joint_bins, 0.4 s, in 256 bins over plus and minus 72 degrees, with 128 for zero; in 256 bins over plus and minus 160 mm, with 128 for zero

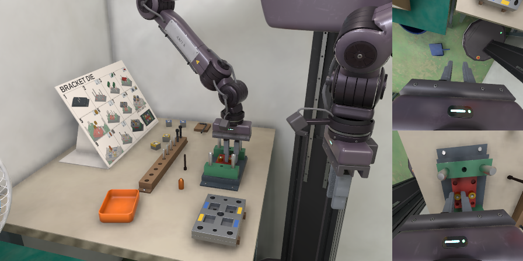R joints 8 68 -99 120 1 -52 71, 70 -225 50, 0 0 -100, 38 -93 0, 16. L joints 87 37 -124 124 -60 -22 112, 299 139 186, 1 0 -100, -86 -50 0, 24. Torso joints 908. Camera 842 251 531, -72 -57 -39, -62 79 -1

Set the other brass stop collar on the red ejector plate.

128 128 128 128 128 128 128 59 128 128 128 128 128 128 128 56 128
